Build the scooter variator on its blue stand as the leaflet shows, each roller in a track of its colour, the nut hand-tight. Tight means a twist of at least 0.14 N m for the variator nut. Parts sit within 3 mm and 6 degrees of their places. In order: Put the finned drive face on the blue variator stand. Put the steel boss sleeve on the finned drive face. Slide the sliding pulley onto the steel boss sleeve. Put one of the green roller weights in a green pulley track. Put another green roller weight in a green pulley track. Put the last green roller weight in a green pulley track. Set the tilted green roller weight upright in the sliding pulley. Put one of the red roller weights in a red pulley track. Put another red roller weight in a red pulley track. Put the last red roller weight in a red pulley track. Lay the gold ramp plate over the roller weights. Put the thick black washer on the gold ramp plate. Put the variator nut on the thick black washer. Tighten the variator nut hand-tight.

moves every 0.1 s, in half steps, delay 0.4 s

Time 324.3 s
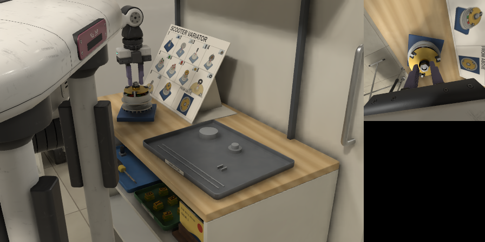C524 R457611583500600500589500546028e385564531

R500498500498388500500e502492498
R500500500500390500500e500500500
R500500502500390500500
R500500500500390500500e500500500
R502498500498390500500e500504502
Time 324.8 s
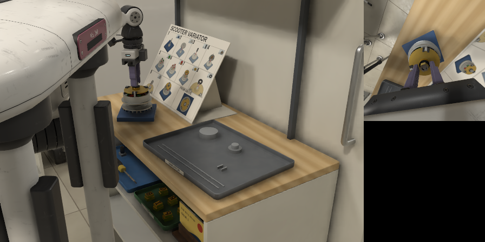C524 R457611583500600500510500599028e386559529

R500500500498388498500
R500500500500388500500e498506500
R500498500500390500500
R500500500498390500500e500500500
R500500500498388500500e500502502
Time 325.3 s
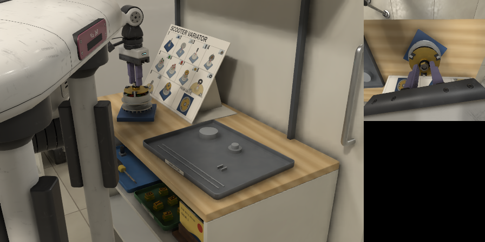C524 R457610583500600499423500564028e386559529

R500500500500388500500
R500500500500390500500e499494496
R500498500498392500500e498506500
R500500500498424498500
R500502500500466500500
